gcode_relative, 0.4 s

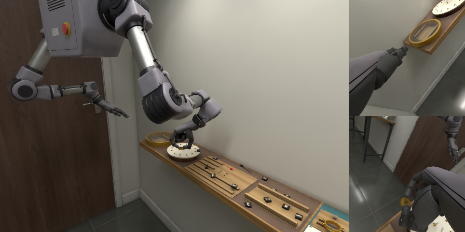R 210 -311 91, -17 4 -98, -26 96 8, 8, tips 15 29 108, 22 60 110, 5 45 63, -12 43 56, -28 40 51. L 241 239 108, 1 0 -100, -82 57 0, 29, tips 56 -104 75, 30 -143 96, 5 -153 102, -20 -145 97, -44 -123 85. Base. Camera -431 -756 466, 77 57 -28, 60 -80 0

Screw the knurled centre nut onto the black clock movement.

T1 G91 G1 X0.0 Y0.0 Z0.0 A0.0 B0.0 C0.0 S0.0
T2 G91 G1 X0.0 Y0.0 Z0.0 A0.0 B0.0 C0.0 S28.8
M100 (base) -9.9 87.0 -0.1
